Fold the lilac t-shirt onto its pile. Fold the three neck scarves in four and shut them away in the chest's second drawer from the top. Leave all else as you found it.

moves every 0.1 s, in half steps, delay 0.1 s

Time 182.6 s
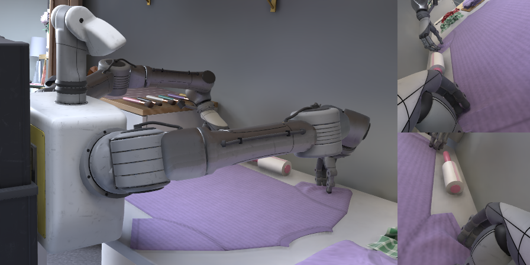C513 R601618618500600500488500599035t514524634i525575636m506575635r489574631e565555517 L521618693500600500429500570037t514476634i525423636m506424635r489426631e435552665

Rt501505500i500494500m500495500r500495500 Lt501495500i500506500m500506500r500505500
Rt501505500i500494500m500495500r500495500 Lt501495500i500507500m500506500r500505500
Rt501505500i500494500m500495500r500495500 Lt501495500i500507500m500506500r500505500
Rt501505500i500494500m500495500r500495500 Lt501495500i500508499m500506499r500505500
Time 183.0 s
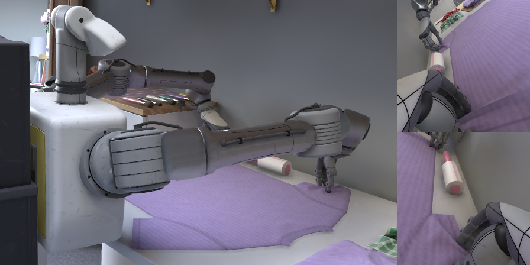C513 R601618618500600500488500599023t515529634i525569636m506569635r489568631e565555517 L521618693500600500429500570025t515472634i525429636m506431636r489432631e435552665

Rt501505500i500494500m500495500r500495500 Lt501495500i500508499m500506500r500505500
Rt501505500i500494500m500495500r500495500 Lt501495500i500508499m500505500r500505500
Rt501505500i500493499m500495500r500494500 Lt501495500m500505500r500505500
Rt501505500i500493499m500495500r500494500 Lt501494500i499506500m500506500r500505500
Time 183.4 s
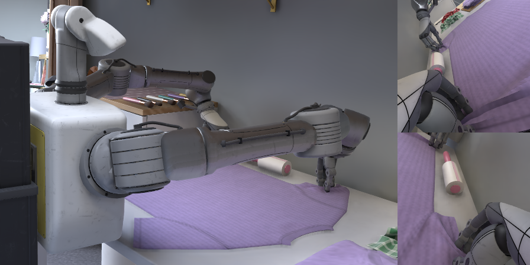C513 R601618618500600500488500599011t516534634i525562636m506562635r489562632e565555517 L521618693500600500429500570013t516467635i525437636m506438636r489439631e435552665

Rt501505500i500493499m500495500r500494500 Lt501494500i499506500m500506500r500505500
Rt501506500m500495500r500494500 Lt501493499i499508499m500506499r500506500
Rt501506500i499494499m500495500 Lt501493499i500509498m500507499r500505500
Rt501508500m500494500 Lt501493498i499506498m500504498
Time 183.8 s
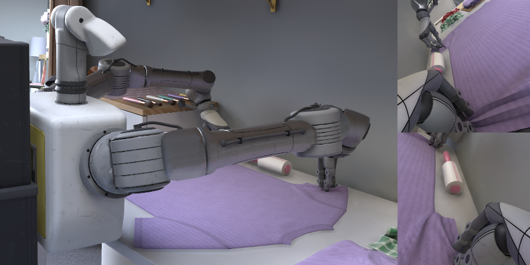C513 R601618618500600500488500599002t516538635i526556636m507557636r489554632e565555517 L521618693500600500429500570005t516463635i525442637m507443637r489445632e435552665

Rt502516495i497492497m500495497 Lt503476492i497514495m499508496
Rt504533486i495482492m499489494 Lt505461482i494521490m499513493
Rt507546475i493474487m498485491 Lt506455477i493524488m499515492
Rt507546475i493474486m498484492 Lt506456477
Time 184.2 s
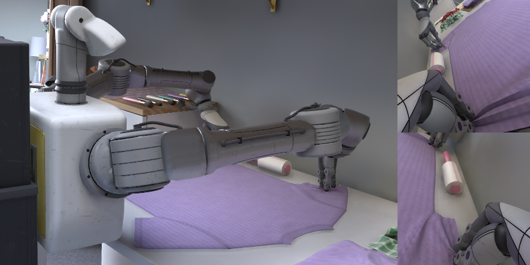C513 R601618618500600500488500599000t517540636i524555636m507555636r489552632e565555517 L521618693500600500429500570001t516462635i526446636m507444636r489448632e435552665

Rt507546475 Lt506456477
Rt507546475i493476487 Lt506458477
Rt507546475 Lt506458477
Rt507546475 Lt506458477
Rt507546475 Lt506458477
Rt507546475 Lt506458477
Rt507546475 Lt506458477
Rt507546475 Lt506458477
Rt507546475 Lt506458477
Rt507546475 Lt506458477
Rt507546475 Lt506458477
Rt507546475 Lt506458477
Rt507546475 Lt506458477
Rt507546475 Lt506458477
Rt507546475 Lt506458477
Rt507546475 Lt506458477
Rt507546475 Lt506458477
Rt507546475 Lt506458477
Rt507546475 Lt506458477
Rt507546475 Lt506458477
Rt507546475 Lt506458477
Rt507546475 Lt506458477
R499500497t507546475 Lt506458477
R496482498501500498500t507546475 L497494497501500498500t506458477
